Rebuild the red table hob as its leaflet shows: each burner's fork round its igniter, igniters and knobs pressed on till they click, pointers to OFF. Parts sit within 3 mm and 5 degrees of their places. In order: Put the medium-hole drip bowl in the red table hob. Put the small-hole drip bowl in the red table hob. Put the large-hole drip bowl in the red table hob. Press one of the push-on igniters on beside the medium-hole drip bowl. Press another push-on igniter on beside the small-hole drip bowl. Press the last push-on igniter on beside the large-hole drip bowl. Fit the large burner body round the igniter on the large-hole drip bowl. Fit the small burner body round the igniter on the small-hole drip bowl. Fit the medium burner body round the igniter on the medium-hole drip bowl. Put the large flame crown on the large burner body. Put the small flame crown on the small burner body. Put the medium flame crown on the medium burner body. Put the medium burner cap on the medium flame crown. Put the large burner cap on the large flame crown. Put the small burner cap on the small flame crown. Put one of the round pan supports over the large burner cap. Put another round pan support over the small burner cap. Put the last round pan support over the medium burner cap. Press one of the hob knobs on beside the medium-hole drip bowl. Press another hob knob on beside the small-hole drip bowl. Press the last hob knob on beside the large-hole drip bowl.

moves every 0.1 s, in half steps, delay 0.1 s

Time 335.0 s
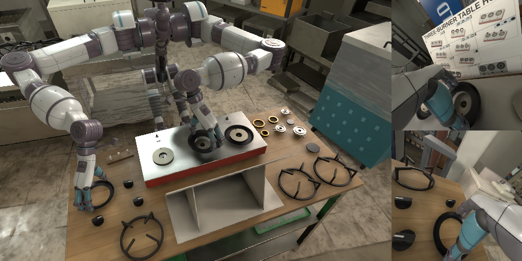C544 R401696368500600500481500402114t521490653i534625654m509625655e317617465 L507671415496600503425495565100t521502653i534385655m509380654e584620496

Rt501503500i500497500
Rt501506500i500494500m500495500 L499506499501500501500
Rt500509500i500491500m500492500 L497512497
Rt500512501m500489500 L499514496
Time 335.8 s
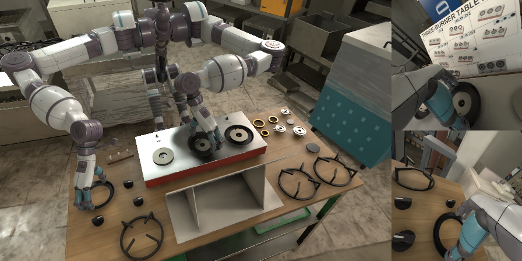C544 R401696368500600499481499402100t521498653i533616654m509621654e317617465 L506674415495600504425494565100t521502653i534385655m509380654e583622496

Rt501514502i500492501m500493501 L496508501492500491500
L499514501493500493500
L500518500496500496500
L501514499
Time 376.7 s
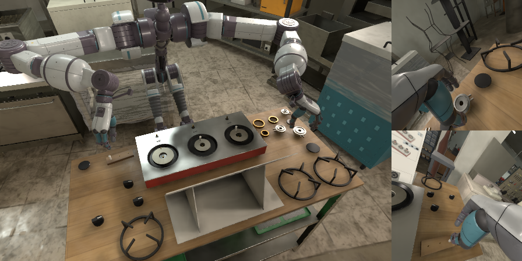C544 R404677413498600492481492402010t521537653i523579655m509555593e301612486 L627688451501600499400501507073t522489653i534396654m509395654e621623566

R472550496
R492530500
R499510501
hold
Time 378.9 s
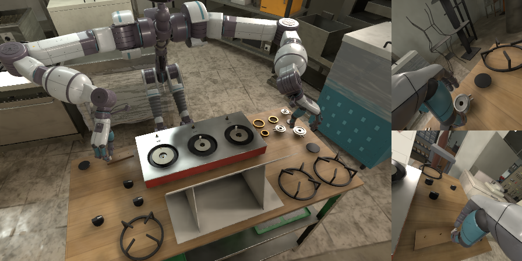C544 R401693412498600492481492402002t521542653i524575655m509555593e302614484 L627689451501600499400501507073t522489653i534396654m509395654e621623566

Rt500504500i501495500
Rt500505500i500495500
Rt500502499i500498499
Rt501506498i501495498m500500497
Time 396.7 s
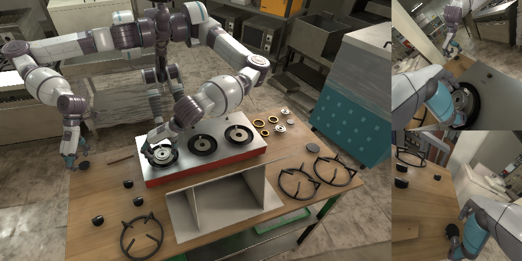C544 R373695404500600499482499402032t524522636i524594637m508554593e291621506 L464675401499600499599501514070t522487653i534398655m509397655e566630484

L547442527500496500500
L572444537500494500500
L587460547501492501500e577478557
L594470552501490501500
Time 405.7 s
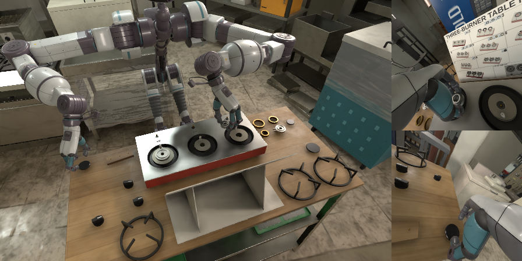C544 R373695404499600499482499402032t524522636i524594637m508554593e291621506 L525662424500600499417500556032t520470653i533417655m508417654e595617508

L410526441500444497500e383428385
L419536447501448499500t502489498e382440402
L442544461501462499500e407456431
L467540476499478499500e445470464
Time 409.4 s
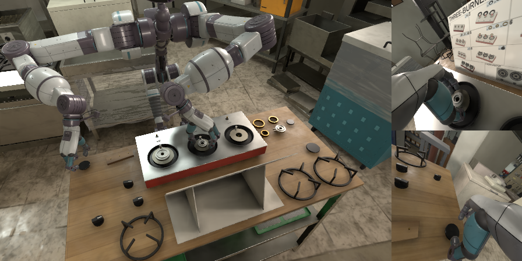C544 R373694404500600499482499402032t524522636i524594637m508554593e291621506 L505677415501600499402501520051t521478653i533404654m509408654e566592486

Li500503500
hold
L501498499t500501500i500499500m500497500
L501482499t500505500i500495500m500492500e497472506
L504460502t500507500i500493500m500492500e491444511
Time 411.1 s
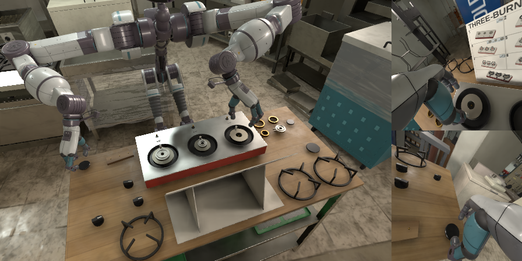C544 R373694404500600499482499402032t524522636i524594637m508554593e291621506 L554661435501600499414501550063t521483654i533400654m509400655e607584536

L599522539500518500500e552536607
L599528539500518500500e547538609
L599534539499518501500e541544612
L598536538499520501500e533548606
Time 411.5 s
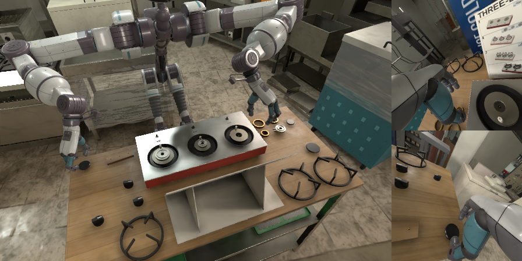C544 R373695404500600499482499402032t524522636i524594637m508554593e291621506 L575667443501600500422501562063t521483654i533400654m509400655e617592559

L595540538500520500500e527546603
L593546536500518500500e520544596
L585560533499518501500e514546583
L572566528499518501500e509538568
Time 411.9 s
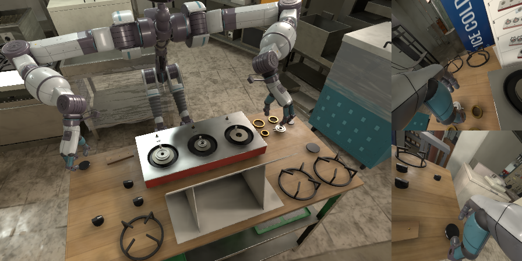C544 R373694404500600499482499402032t524522636i524594637m508554593e291621506 L596676451501600500431501572063t521483654i533400654m509400655e621602578

L549564520500512500500e504530537
L525552509e504520519
L508530503
hold
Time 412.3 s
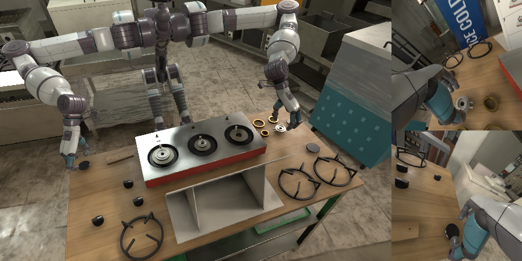C544 R373694404500600499482499402032t524522636i524594637m508554593e291621506 L605688455500600500437500578063t521483654i533400654m509400655e622606584

hold
L500500500
L500502500
L500512500500502500500
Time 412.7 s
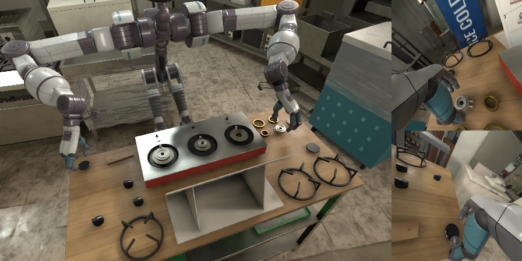C544 R373694404500600499482499402032t524522636i524594637m508554593e291621506 L605688455501600500437501577063t521483654i533400654m509400655e622606584

L499522501
L499528501
L499526499
L500520500
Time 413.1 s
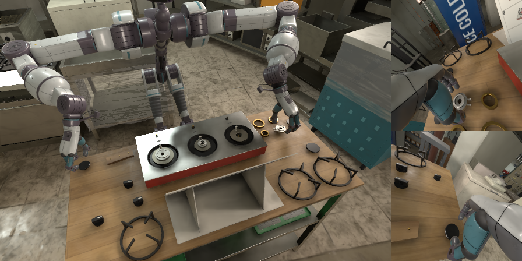C544 R373694404500600499482499402032t524522636i524594637m508554593e291621506 L604693455501600500437500578063t521483654i533400654m509400655e622608583

L500516500
hold
hold
hold
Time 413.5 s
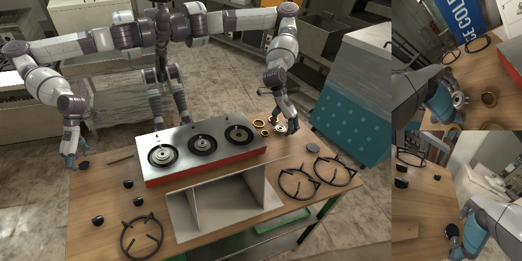C544 R373694404500600499482499402032t524522636i524594637m508554593e291621506 L605696455501600500437501578063t521483654i533400654m509400655e622609582

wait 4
Lt500495500i500503500m500504500
Lt500493500i500505500m500505500
Lm500505500
Lt500495500i500505500m500505500
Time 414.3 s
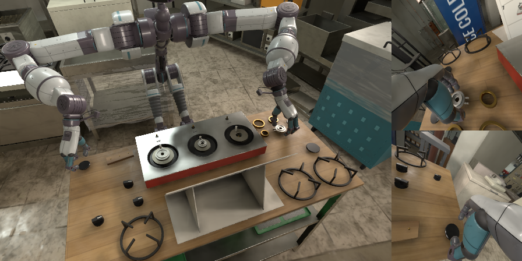C544 R373694404500600499482499402032t524522636i524594637m508554593e291621506 L604696455501600500437501578053t521478654i533404654m509405655e622609582

Lt500496500i500504500m500505500
Lt500496500i500504500m500505500
Lt500496500i500504500m500505500
Lt500500499i500504500m500501500
Lt500498499i500499500
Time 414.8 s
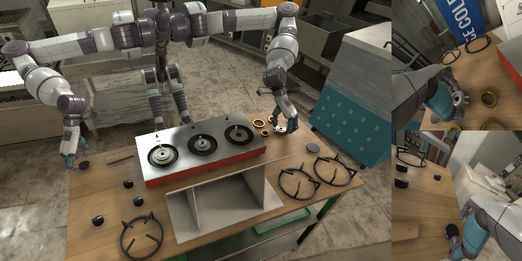C544 R373694404500600499482499402032t524522636i524594637m508554593e291621506 L604696455501600500437501578044t521475654i533410655m509410655e622609582

Lt500493499i500501500m500503499
Lt501488498i500503499m500505498
Lt501487498i500505499m499507498
hold
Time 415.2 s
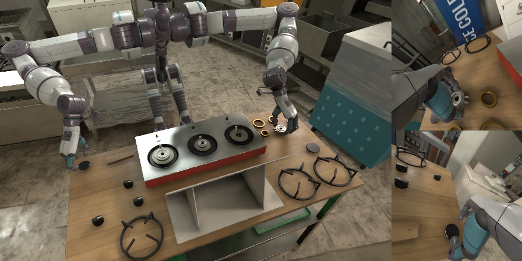C544 R373694404500600499482499402032t524522636i524594637m508554593e291621506 L604696455501600500437501578043t521473653i534410654m509410654e622609582

Li499505499
hold
hold
L499478501
L496456498500502500500
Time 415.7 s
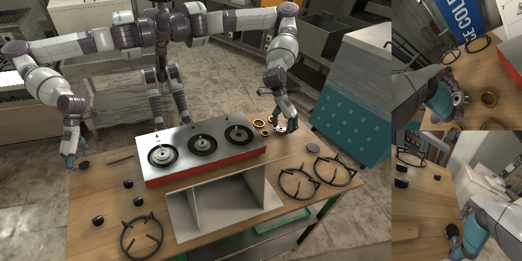C544 R373695404500600499482499402032t524522636i524594637m508554593e291621506 L604694455501600500437501578042t521473653i533410654m508411654e622608583

L481432491500512500500
L462422483500526500500
L439420469500542500500
L422432460500554500500e497470479
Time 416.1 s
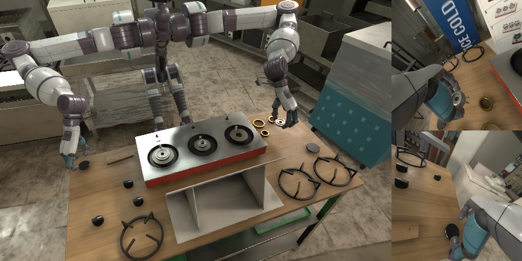C544 R373694404500600499482499402032t524522636i524594637m508554593e291621506 L597679451501600499452501588042t522473653i533410654m508411654e622605583

L413446455500562500500
L407456452500566500500
L406466451500568500500
L406476451501568501500e490476433
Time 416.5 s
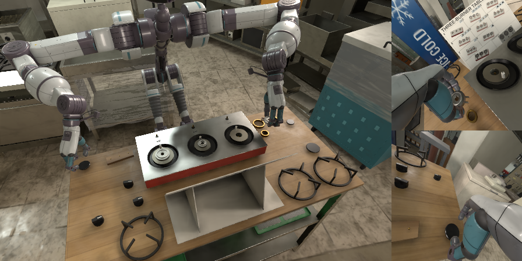C544 R373694404499600499482499402032t524522636i524594637m508554593e291622506 L578669442502600499497501600042t522473653i533410654m508411654e621600574

L406484451500568503500e486476426
L406492451500568503500e483482420
L411506454500566503500
L417514457499564501500
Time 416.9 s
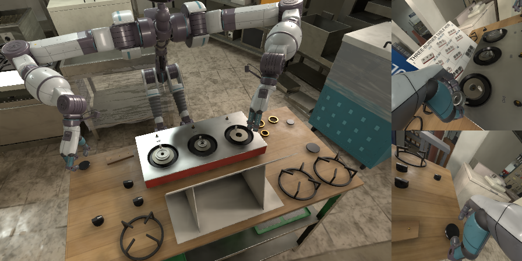C544 R373694404499600499482499402032t524522636i524594637m508554593e291621506 L558667432502600499544500590042t522473653i533410654m508411654e617596557

L438528468499550501500
L460536480500534503500
L482526492500518503500e494514476
Lt499489498m501506498
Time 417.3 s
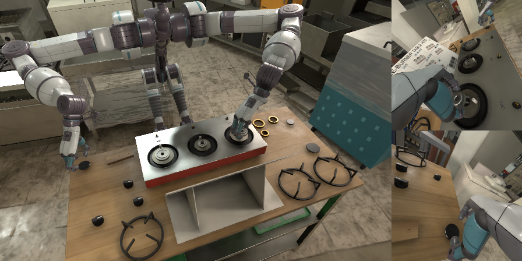C544 R373695404499600499482499402032t524522636i524594637m508554593e291621506 L549673426501600498567501574042t522473653i533410654m508411654e615601546

hold
hold
hold
hold
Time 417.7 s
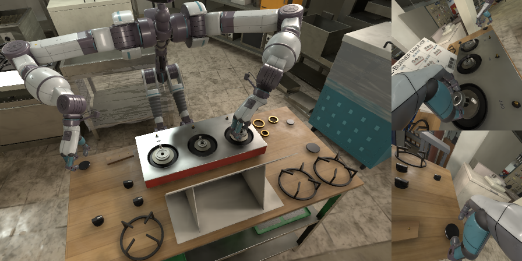C544 R373694404500600499482499402032t524522636i524594637m508554593e291622506 L549673427501600498567501574042t520473653i533410654m509410654e615600546

L501502499
hold
hold
hold
L497506506500496500500t502489498
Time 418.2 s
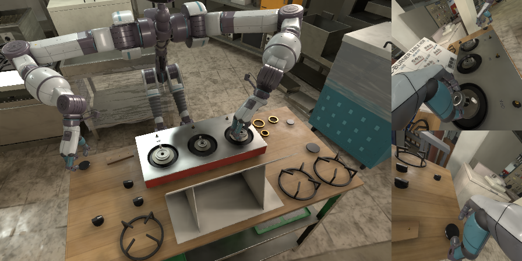C544 R373694404500600499482499402032t524522636i524594637m508554593e291622506 L549673426501600498567501574042t520473653i533410654m509410654e615600546

L494508511499492501500
L495506515499494501500
L497502514
L497502511
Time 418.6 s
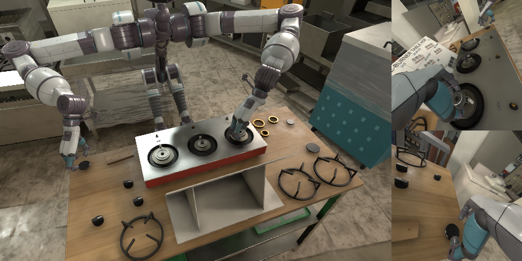C544 R373694404500600499482499402032t524522636i524594637m508554593e291622506 L548674429500600497564502577042t521473653i533410654m509411654e616601549

L497504506
L499506501
L500510500
L500512500
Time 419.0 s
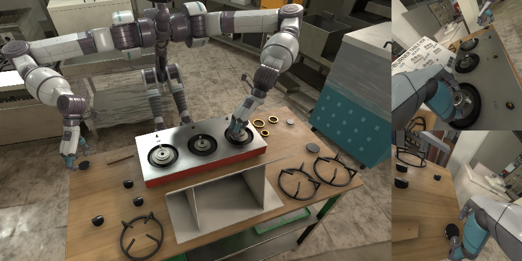C544 R373695404500600499482499402032t524522636i524594637m508554593e291622506 L548676430500600497564502576042t521473653i533410654m509411654e616601549

L500512500
hold
hold
L500504500500498500500t500494499i500503499m500503499
Lt501500500i500501500m500501500
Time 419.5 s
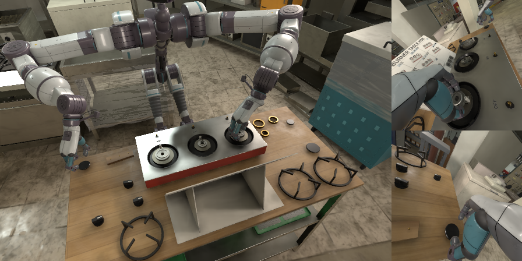C544 R373694404500600499482499402032t524522636i524594637m508554593e291622506 L548677430500600497564502577042t521473653i533410654m509411654e616602549

L500504500500500500500t500501500i500499500m500499500
hold
Lt500501500i500499500m500499500
Lt500502500i500499500m500499500
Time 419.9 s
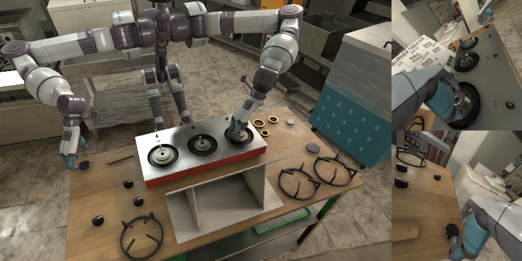C544 R373695404500600499482499402032t524522636i524594637m508554593e291622506 L547677430501600498564501577045t521474653i534409654m509409654e616602548

Lt500507500i500495500m500495500
Lt500510500i500492500m500493499
Lt500510500i500494500m500495500
Lt500504500m500497500
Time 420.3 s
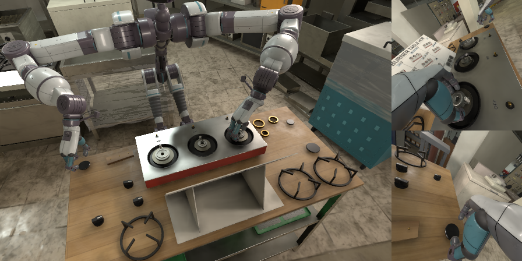C544 R373695404500600499482499402032t524522636i524594637m508554593e291622506 L548677430501600498564501577058t521481653i534402654m509403654e616602549

L500500500t500500501i500501501m499498501
hold
Lt500498500i500501500
hold
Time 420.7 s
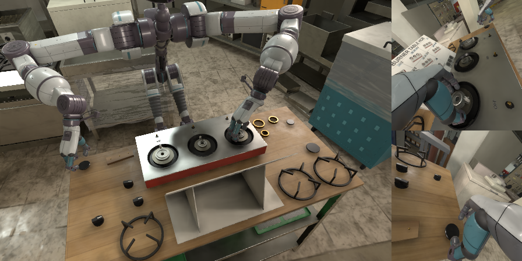C544 R373694404500600499482499402032t524522636i524594637m508554593e291622506 L547677430500600497564502577059t521482653i534402655m509402654e616602549

hold
L501480501t500504500i500496500m500495501
L504462504500496500500t500507500i500494500m500491500e501478513
L518458519500476500500m500494500
L531468537501456499500i500497500m500498500
L541482547500442500500
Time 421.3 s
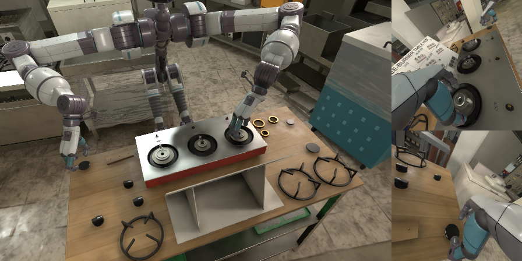C544 R373695404500600499482499402032t524522636i524594637m508554593e291621506 L550671432501600498555502584072t521488653i534397655m509394655e617597556

L543494550500436500500
L545504551500434500500e510500561
L546508550501434499500e509504554
L546514550501434499500e509510548
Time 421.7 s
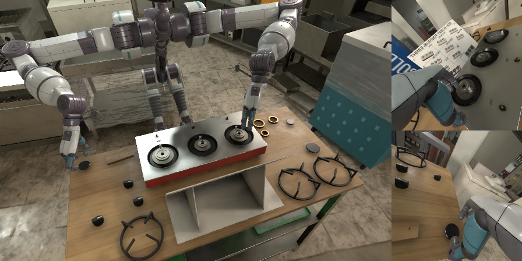C544 R373694404500600499482499402032t524522636i524594637m508554593e291621506 L559669443501600498512502599072t521488653i534396655m509395655e620597570

L545518551501434499500e507516537
L545522551501434499500e506512530
L545528551501434499500e504512519
L543532550501434499500e502514509
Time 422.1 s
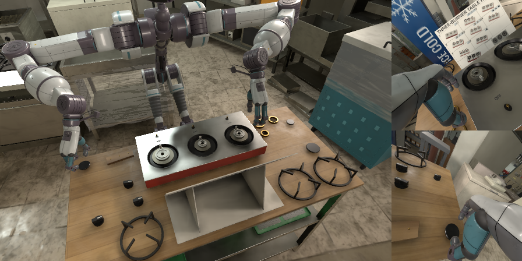C544 R373695404500600499482499402032t524522636i524594637m508554593e291622506 L569674454500600499464501593072t521488653i534396655m509395655e621600577

L542538548501434499500e503514500
L542550546501436499500e500512489
L538556541503438497500
L526558531504454499500
